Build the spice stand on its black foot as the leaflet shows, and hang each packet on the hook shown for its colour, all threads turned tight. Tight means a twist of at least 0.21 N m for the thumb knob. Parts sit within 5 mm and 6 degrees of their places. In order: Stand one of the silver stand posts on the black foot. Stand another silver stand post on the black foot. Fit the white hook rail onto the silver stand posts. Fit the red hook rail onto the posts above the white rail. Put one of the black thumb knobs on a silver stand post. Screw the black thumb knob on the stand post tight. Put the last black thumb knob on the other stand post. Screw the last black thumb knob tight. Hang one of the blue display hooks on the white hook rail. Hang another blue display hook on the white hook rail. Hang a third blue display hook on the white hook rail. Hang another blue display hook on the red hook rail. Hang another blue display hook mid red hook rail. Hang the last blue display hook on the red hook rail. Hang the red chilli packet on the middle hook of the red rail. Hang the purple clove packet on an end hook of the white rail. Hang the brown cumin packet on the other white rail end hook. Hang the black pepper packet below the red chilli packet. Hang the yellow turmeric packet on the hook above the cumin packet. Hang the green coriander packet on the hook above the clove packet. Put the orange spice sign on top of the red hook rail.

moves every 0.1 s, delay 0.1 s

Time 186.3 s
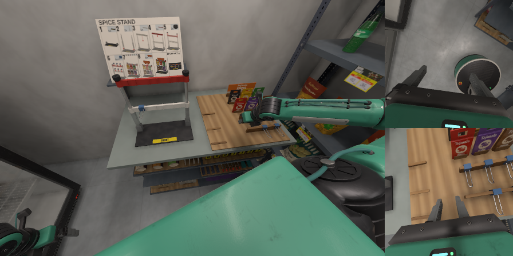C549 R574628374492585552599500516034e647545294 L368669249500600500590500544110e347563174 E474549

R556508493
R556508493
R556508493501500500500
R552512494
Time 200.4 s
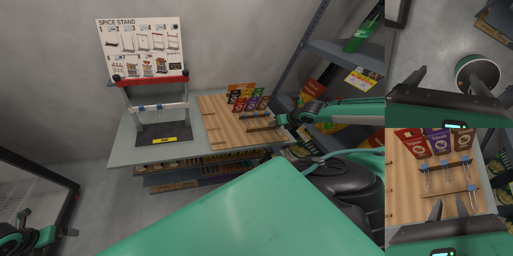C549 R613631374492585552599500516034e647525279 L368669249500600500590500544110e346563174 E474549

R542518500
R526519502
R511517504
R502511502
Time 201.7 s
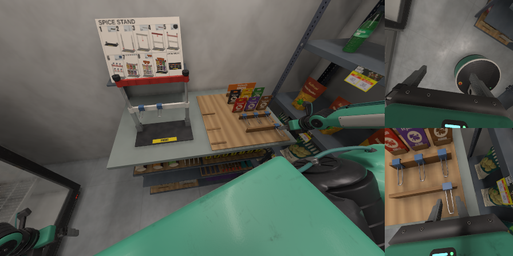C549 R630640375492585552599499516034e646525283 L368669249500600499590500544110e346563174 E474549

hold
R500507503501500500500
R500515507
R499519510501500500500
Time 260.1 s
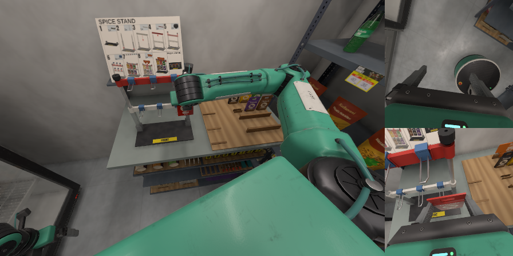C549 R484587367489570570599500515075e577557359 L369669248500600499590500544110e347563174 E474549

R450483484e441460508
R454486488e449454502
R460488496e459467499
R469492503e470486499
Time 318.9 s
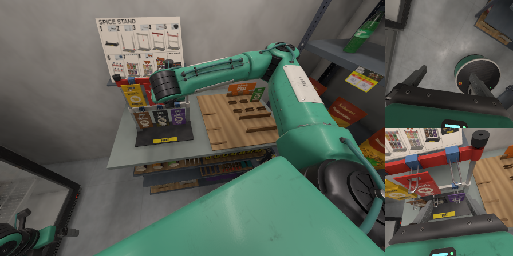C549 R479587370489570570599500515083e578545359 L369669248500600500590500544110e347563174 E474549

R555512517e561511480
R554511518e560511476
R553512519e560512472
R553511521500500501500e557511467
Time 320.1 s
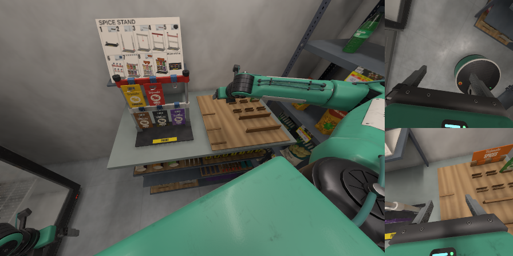C549 R540602399489570570599500515083e632556324 L368669249500600500590500544110e347563174 E474549

R548510529
R548510529
R548510528
R548511528
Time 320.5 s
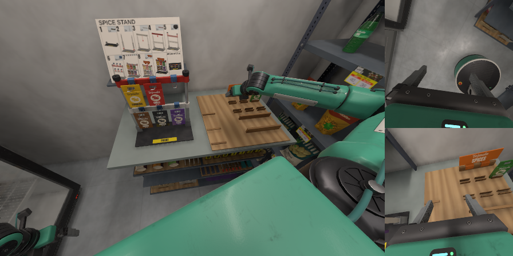C549 R563608413489571570599500515083e640557312 L368669249500600500590500544110e347563174 E474549

R548510529501500500500
R549510529
R548510529
R548511528
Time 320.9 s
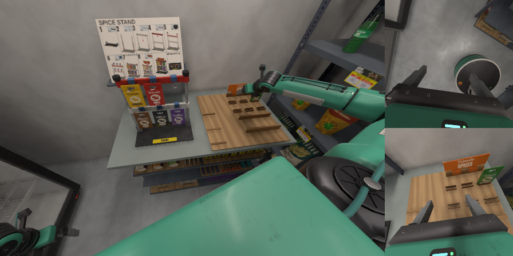C549 R581612424489570570599500516083e641557310 L368669249500600500590500544110e347563174 E474549

R548510528
R548510529
R548510529
R548511528
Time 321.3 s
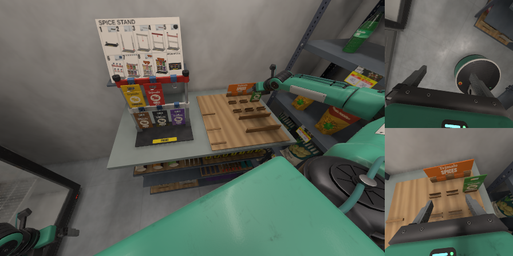C549 R603617438489570570599500516083e639558313 L368669249500600500590500544110e346563174 E474549

R543514527501500500500e487502520 Le499500501
R536517526e485503523
R522518520e485504523
R509517511
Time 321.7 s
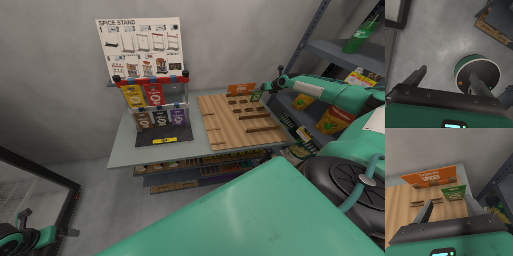C549 R620624449489570571599500516083e634560321 L368669249500600499590500544110e346564174 E474549

R501509504
hold
hold
hold
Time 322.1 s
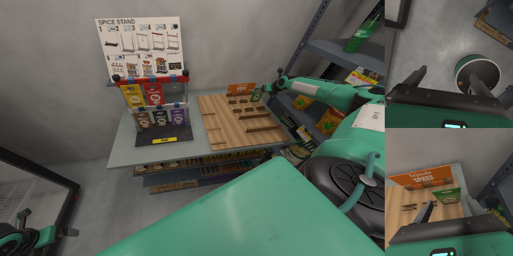C549 R621628451489570571599500516083e632560323 L368669248500600499590500544110e347563174 E474549

R499499499
hold
R498499499
R497498499
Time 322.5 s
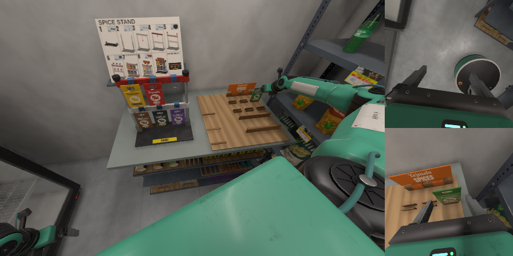C549 R621628451489570570599500516083e632560323 L368669248500600499590500544110e347563174 E474549

hold
hold
R500500499
R499504502
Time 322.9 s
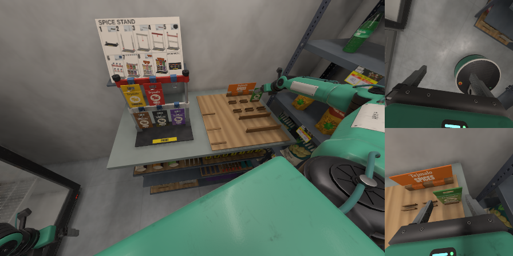C549 R620628451489570570599500516083e632560323 L368669249500600499590500544110e347564174 E474549

R499508506
R499510508
R499510509501501499500
R499509508
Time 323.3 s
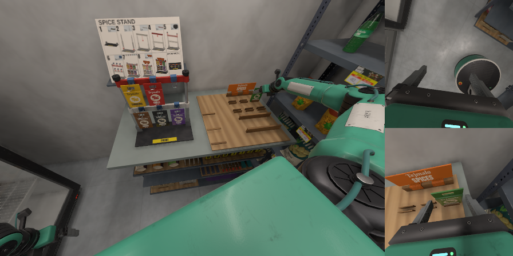C549 R620632455489570571599499516083e629562327 L368669249500600499590500544110e347563174 E474549

R499507507
R499506507
R499506506
R499503504
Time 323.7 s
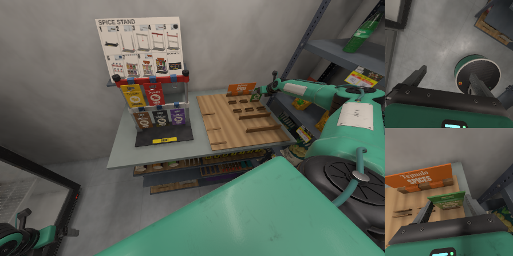C549 R620635458490570571599499515083e626564330 L368669249500600500590500544110e347563174 E474549

hold
hold
R500498498500500500497
hold
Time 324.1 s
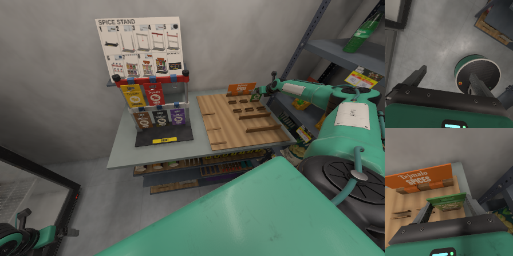C549 R620636458490570571599499515083e625565332 L368669248500600499590500544110e347563174 E474549

R500498499500500500497
hold
R499498499500500500497
hold
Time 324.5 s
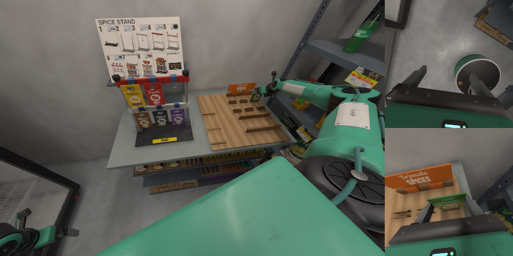C549 R620636458490570571599499515075e625565332 L368669248500600499590500544110e347563174 E474549

R499499499500500500497
R500499499
R500499499500500500497
hold
hold
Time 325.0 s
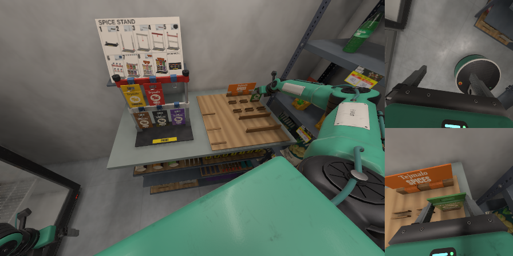C549 R620636459490570571599499515075e625565332 L368669249500600499590500544110e347563174 E474549

hold
hold
R501499499
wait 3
R500490498
R500481498
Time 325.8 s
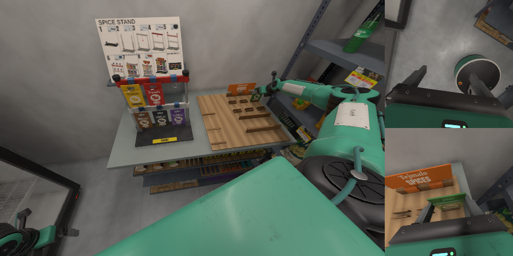C549 R620636458490570571599499515075e625565331 L368669249500600499590500544110e347563174 E474549

R501473495
R500469490
R493465481
R484463474
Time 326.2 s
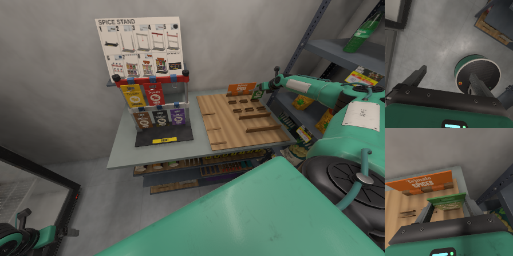C549 R620627457490570571599499515075e628561328 L368669248500600499590500544110e347563173 E474549

R471471469
R459480468
R453485468
R452486469
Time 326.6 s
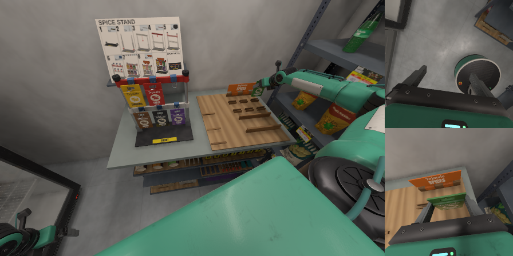C549 R607615444490570571599499515075e638558316 L368669249500600499590500544110e346564174 E474549

R453486468
R453486468499499501500
R453487468
R453487468
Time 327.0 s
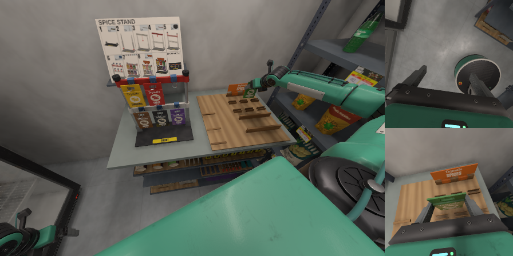C549 R590610433490570571599499515075e640557312 L368669249500600499590500544110e347564174 E474549

R454487468
R454486468
R454487468
R454486468
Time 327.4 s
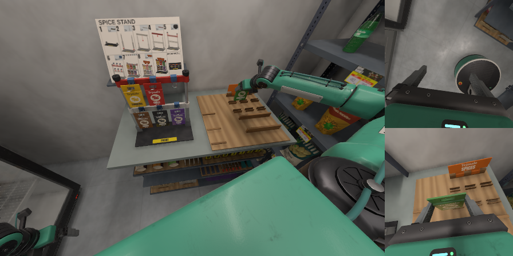C549 R571604420490570571599500515075e640557312 L368669249500600499590500544110e347564174 E474549

R454487468e490495516 Le499500501
R454486469e487494518
R454486469e484493522
R455487468e481493524
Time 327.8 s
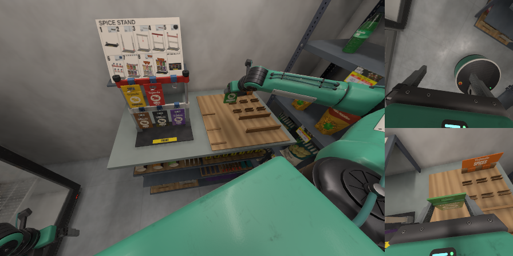C549 R549598405489570571599500515075e635556321 L368670249500600499590500544110e347564174 E474549

R455486468
R455486469
R455487469
R455487469499500500500e464489534
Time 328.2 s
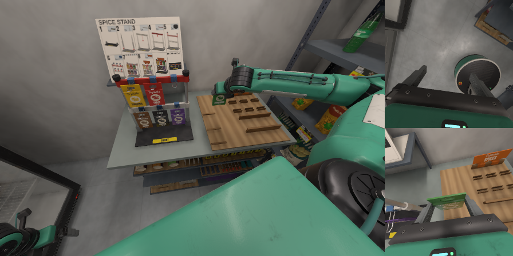C549 R530593393489570571599500515075e625552332 L368669249500600499590500544110e347564174 E474549

R455486468e460485534
R455486469e457484533
R455486469e452484532
R455486469
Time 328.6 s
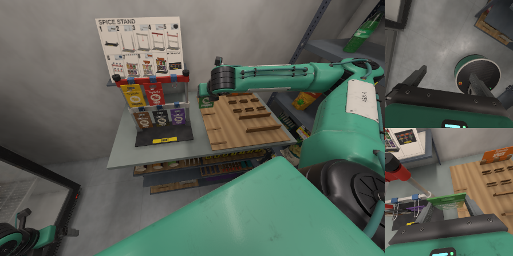C549 R511587380489570570599500515075e607545346 L368669249500600499590500544110e347564174 E474549

R455486469
R456487471
R459489480e447485518
R464492490
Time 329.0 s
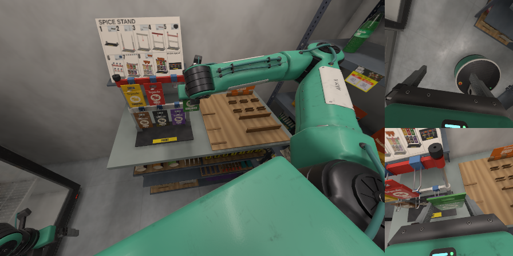C549 R492582367489570570599501515075e585540356 L369669249500600499590500544110e347564174 E474549

R472495500
R481498505500499500500
R491499505
hold
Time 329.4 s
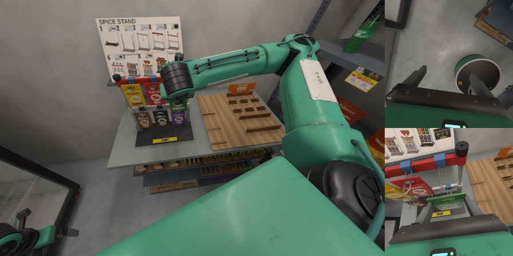C549 R480580368489570570599500515075e575538358 L369669248500600500590500544110e347564173 E474549

hold
hold
hold
R502500500
R503500501
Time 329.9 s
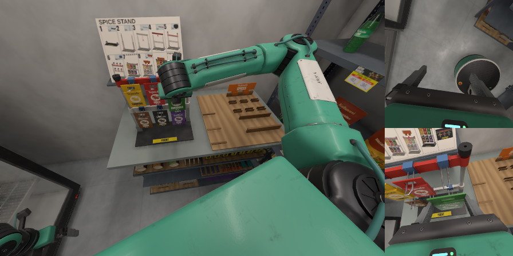C549 R480580368488570570599500516075e575538358 L369669248500600500590500544110e347564173 E474549

hold
hold
hold
R500499505500501500500
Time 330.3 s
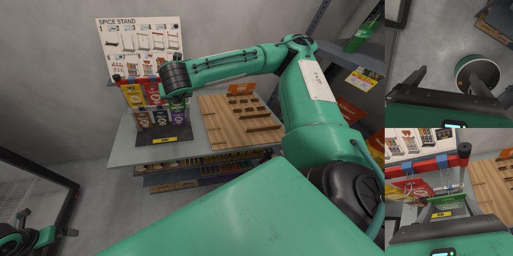C549 R480580368488570570599500516075e576538358 L369669248500600500590500544110e347564173 E474549

R499498512
R499499515501501500500
R500500515
R499501514
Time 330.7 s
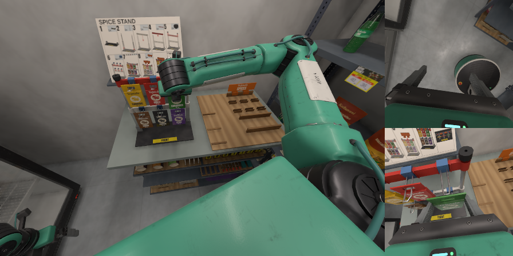C549 R480580373490570571599500514075e576539358 L369669248500600500590500544110e347564173 E474549

R499502514
R499502515
R499501516e502500500
R499500513
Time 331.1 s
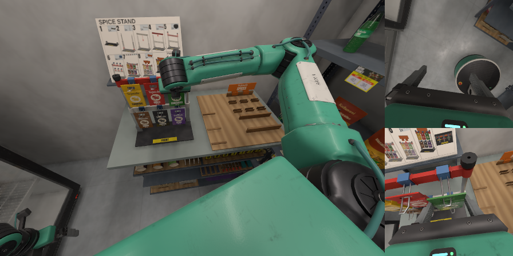C549 R479581378490570571599500514075e576540358 L369669248500600500590500544110e347564173 E474549

R500501508
R501501503
hold
hold
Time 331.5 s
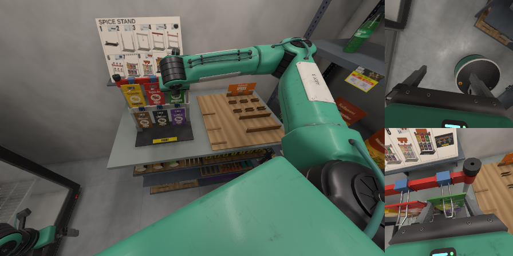C549 R478582383490570571599500514075e576540358 L369669248500600500590500544110e347563173 E474549

hold
hold
R501500500500500501508
hold
R502499499500500500500
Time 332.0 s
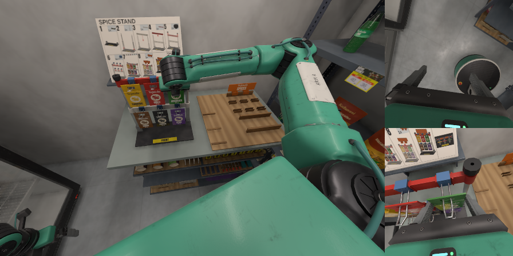C549 R478582383489570571599501514083e577540358 L369669248500600500590500544110e347563173 E474549

hold
R501498498
R502494493
R504489486
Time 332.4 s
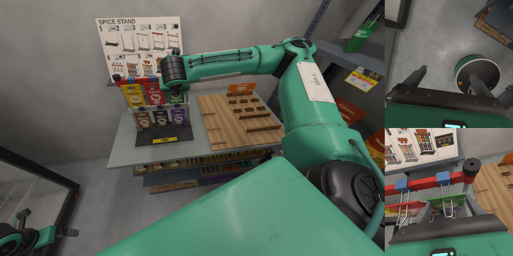C549 R478582382489570571599500514083e576540358 L369669248500600500590500544110e347563173 E474549

R508488475
R514491469500499500497e506493497
R526497474498496498500
R539503486496493496497
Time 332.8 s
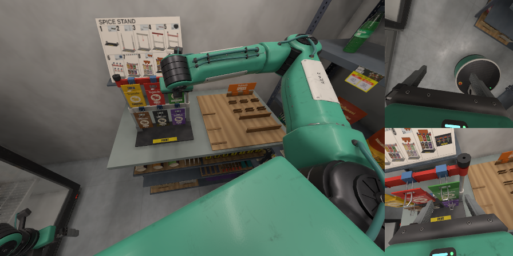C549 R484578371488570570599499517080e581538357 L369669249500600500590500544110e348564174 E474549

R547510504494490495500
R549513519494488494497
R548514526493487494500e558515471
R546513527494487494497e553512469
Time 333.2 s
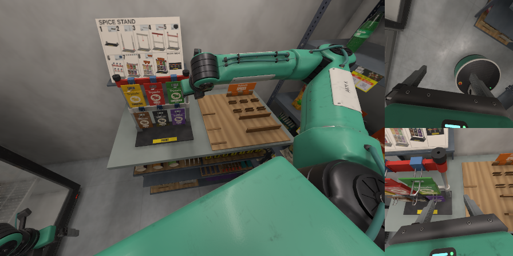C549 R503583377484577562594493533074e605543347 L368669248500600500590500544110e347564173 E474549

R546512526494487494500e546513469
R547512525494487494497e539513470
R548513525494488494500e535512471
R549513525494488494497e529509473
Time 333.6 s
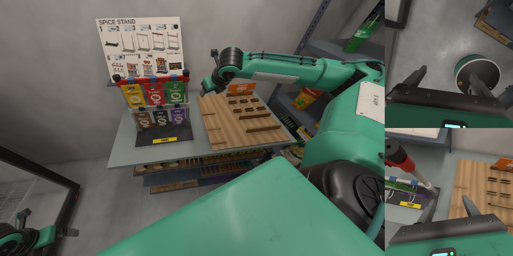C549 R522589388481584551586489550068e623549334 L368669249500600500590500544110e347564174 E474549

R549513524494487494500
R549512523494487494497
R549513522494487493500
R550513522495487493497
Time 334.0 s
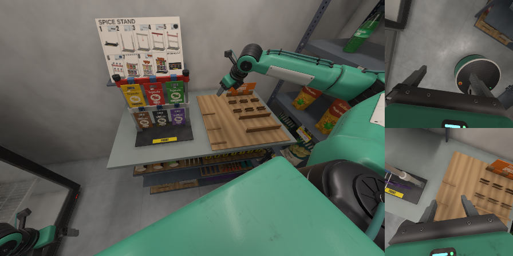C549 R543594399480590539574487566062e631552325 L368669249500600500590500544110e347564174 E474549

R550513522495487493500
R551513521494487494497
R550512521494487494500
R551512521495487493497
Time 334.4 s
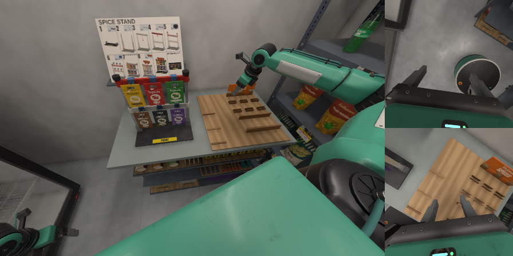C549 R564600408482594528559488580056e634554321 L368669249500600500590500544110e347564174 E474549

R551512521495487493500
R551513521494487493497e494497506
R551513522494487493500
R550511522495487493497
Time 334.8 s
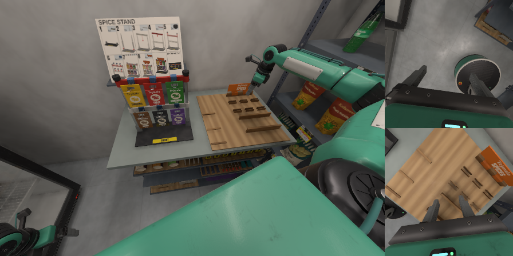C549 R585606417487598516542490590050e632554323 L368669249500600500590500544110e347564174 E474549

R551512521495487493500
R552512521495488493497
R551512522495488493500e479498523
R550513522495487493497e474498528
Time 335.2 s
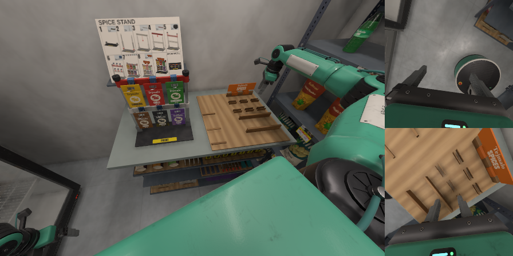C549 R607612426494600506524495597044e626554331 L368669249500600500590500544110e347564174 E474549

R545516520496488494500
R538522516496491495497
R524522510498494496500
R510519504500497497497
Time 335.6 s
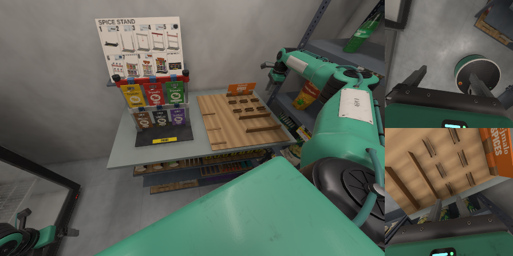C549 R622620433500600499510501599038e616556340 L368669248500600499590500544110e347564173 E474549

R502511500
R499503499500500499497
R499499499500500500500
hold
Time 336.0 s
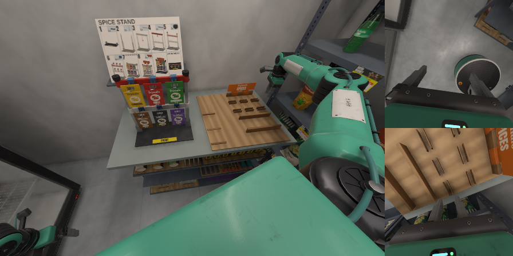C549 R623623434501600499510500600032e615557341 L368669248500600500590500544110e347564173 E474549

B500499501
B500491509
B501477524
B503461540
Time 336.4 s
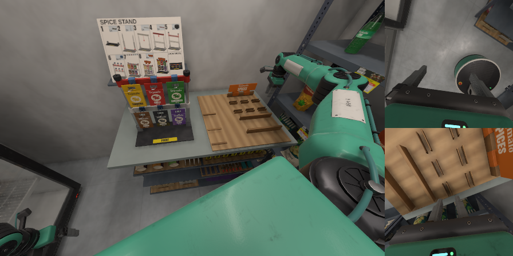C549 R623622434501600500510500600032e616557342 L369670249500600500590500544110e348564174 E474549

B505450551
B505444556
B505446556
B504454548
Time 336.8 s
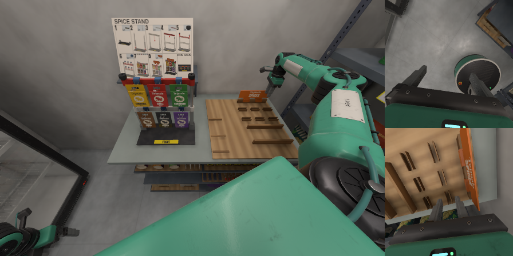C549 R622624434501600499510501600032e613557341 L368669248500600499590501544110e346564173 E474549

B503466536
B501482519
hold
hold
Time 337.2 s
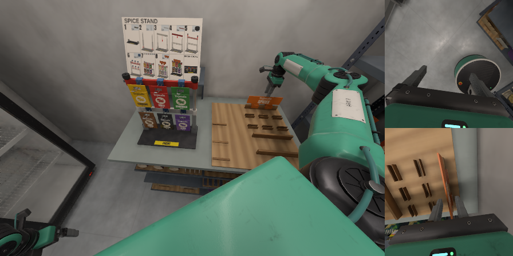C549 R622624433501600499510501600032e614557340 L367669248500600499590501544110e345563172 E474549

hold
hold
hold
hold
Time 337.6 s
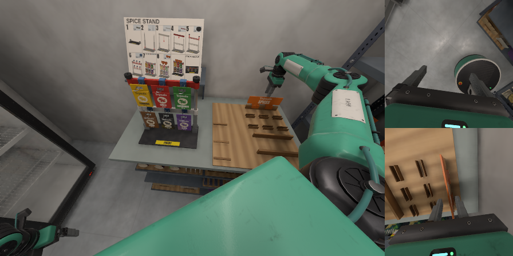C549 R623623434501600500510500600032e615557341 L368669248500600499590500544110e347564173 E474549

hold
hold
hold
hold
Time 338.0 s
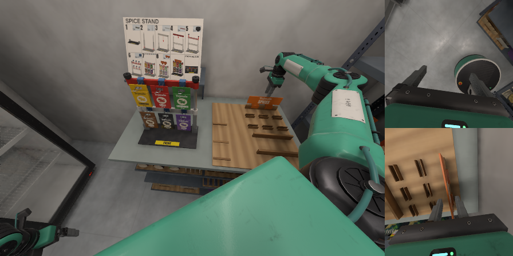C549 R623623434501600500510500600032e615557341 L368669248500600500590500544110e347564173 E474549

R500507499
R500515498
R500519498
R500518498501500500500
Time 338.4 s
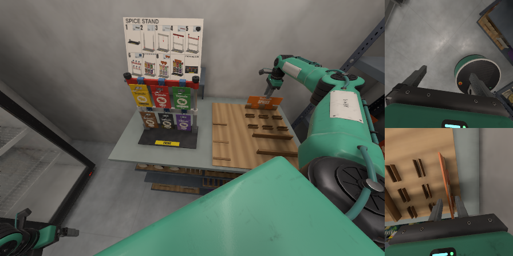C549 R623628433501600499510500600032e614559341 L368669248500600499590500544110e347564173 E474549

R500515498
R501511498
R500506499
hold
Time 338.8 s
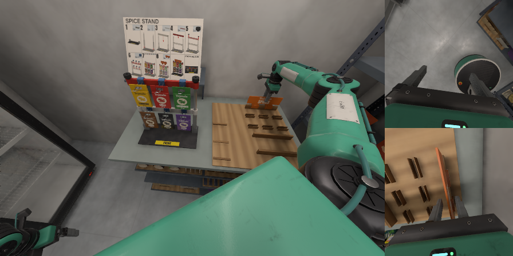C549 R623634433501600500509500600032e614562341 L368669248500600499590500544110e347564173 E474549

hold
R500498498500500500468
hold
hold
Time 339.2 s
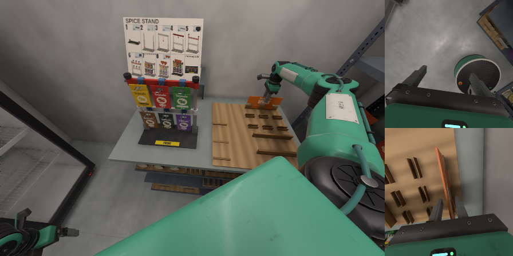C549 R623634433501600500509500600009e614562341 L368669248500600499590500544110e347564173 E474549

hold
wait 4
R499498498
R498498498
hold
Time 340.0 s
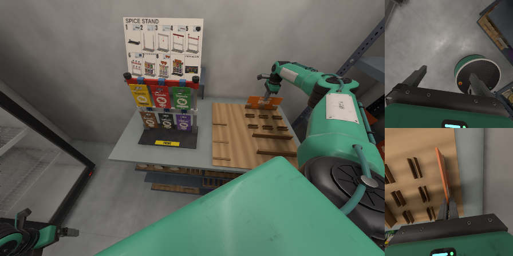C549 R623634433501600500509500600003e614562341 L368669248500600499590500544110e347564173 E474549

hold
hold
R500490498
R500481498
